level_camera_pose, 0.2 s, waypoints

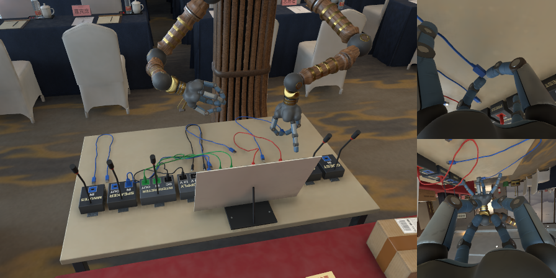R 53 741 1275, 90 42 7, 28 -70 65, 38, tips 0 -29 179, 28 0 178, 0 29 179, -29 0 179. L 372 913 1264, 0 100 -1, 97 0 25, 8, tips 0 13 163, 127 0 171, 0 -15 163, -127 0 172. Base. Camera 965, 0 60 80, 100 0 0
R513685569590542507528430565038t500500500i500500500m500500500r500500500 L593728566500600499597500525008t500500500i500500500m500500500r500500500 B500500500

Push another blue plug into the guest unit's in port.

L593718566500600500597500525000t500483486i493500504m500526478r506500504
